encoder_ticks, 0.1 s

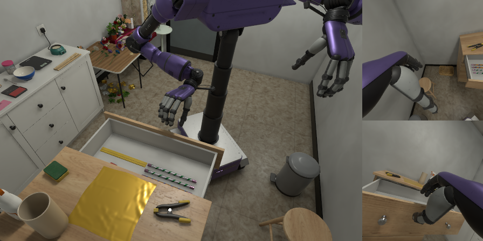R joints -43 23 -29 128 -83 -89 114, 311 -486 197, 50 -44 -74, 28 -73 63, 94, tips 26 22 218, 37 142 219, 7 142 219, -22 143 213, -48 146 191. L joints 78 33 -68 129 57 -90 83, 600 38 564, -7 -23 -97, -98 18 3, 168, tips 26 19 216, 37 -182 218, 7 -183 219, -22 -184 213, -49 -181 180. Torso joints 727. Camera 1113 -851 1118, -63 31 -72, 41 91 4
1561,2306,1715,3502,1103,1035,3350,94,26,22,218,37,142,219,7,142,219,-22,143,213,-48,146,191,2933,2426,1270,3517,2694,1025,2988,168,26,19,216,37,-182,218,7,-183,219,-22,-184,213,-49,-181,180,727

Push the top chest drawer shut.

1534,2320,1689,3450,1079,1043,3382,94,26,21,218,37,142,219,7,142,219,-22,143,213,-48,146,191,2934,2426,1270,3517,2692,1024,2989,168,26,18,216,37,-182,218,7,-183,219,-22,-184,213,-49,-181,180,727
